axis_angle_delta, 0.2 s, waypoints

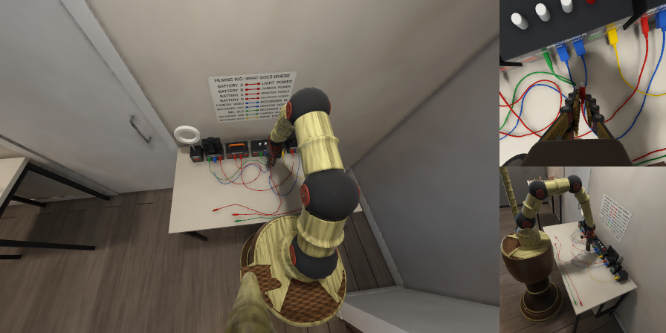R 573 -18 87, 3 -2 -100, -27 -96 1, 10. Base. Head -6 61. Camera 45 184 1051, 48 -5 -88, -11 -99 0

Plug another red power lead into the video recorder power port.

position: 4.8 7.5 -1.0; rotation: 0.02 0.00 1.00 14.9; gripper: 0.0
